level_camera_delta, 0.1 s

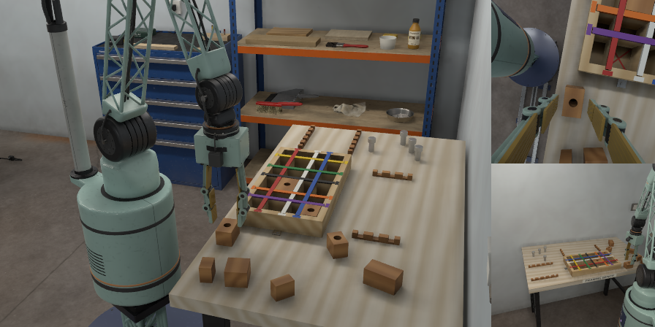R -80 765 1272, 0 100 0, 96 0 -29, 66. Base. Camera 1682, -2 44 90, 100 4 0

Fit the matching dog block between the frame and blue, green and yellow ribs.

R500513499500500500493 B500500500
